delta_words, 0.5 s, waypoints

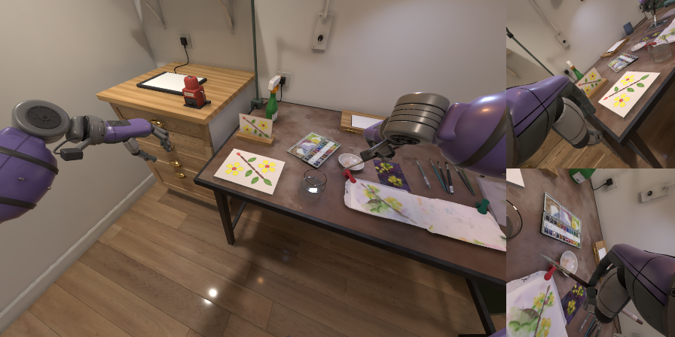R 359 330 366, 56 83 1, -7 4 100, 0, tips 18 37 106, 19 54 107, 6 45 63, -10 43 56. L -272 333 382, 20 96 20, -69 28 -67, 32, tips 15 -23 124, 21 -70 126, 4 -70 125, -13 -71 122. Base. Camera 523, 0 72 69, 100 0 0

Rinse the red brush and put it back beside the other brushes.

R right 53 down 24 near 37 tipaway 8 cw 19 tipleft 14t500511494i503487490m500500500r500500500 Lt500500500m500500500r500500500
